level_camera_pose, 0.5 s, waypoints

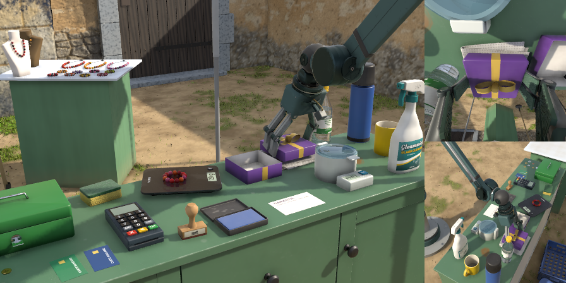R 226 530 1433, -18 93 32, -87 0 -48, 128. Camera 580, -1 34 94, 100 2 0
R557632608482593532413500452128

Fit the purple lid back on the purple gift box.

R545619598480594527413496451123
